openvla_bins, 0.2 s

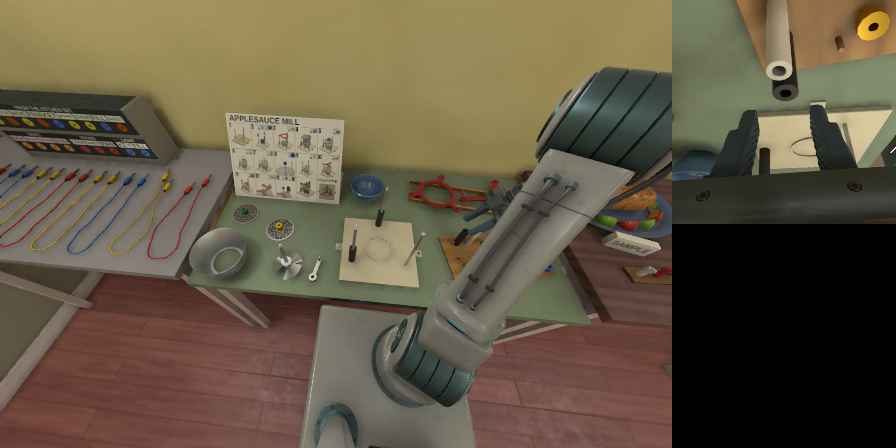R 400 2 663, -48 48 73, -7 81 -58, 40. Base. Camera 651, 0 -59 -81

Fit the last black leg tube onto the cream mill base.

128 129 130 128 128 128 92 128 128 128
